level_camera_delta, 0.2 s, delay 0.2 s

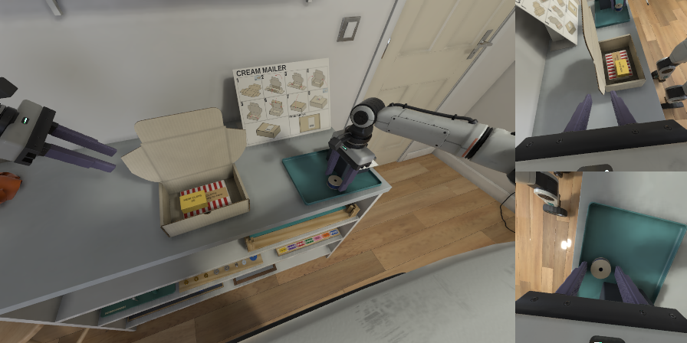R 273 512 422, 0 100 0, -35 0 94, 67. L -380 340 348, 51 81 28, 35 10 -93, 45. Base. Head -18 48. Camera 543, 0 74 67, 100 0 0

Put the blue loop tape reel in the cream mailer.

R500500500500500500468 L500500500500500500500 B500500500
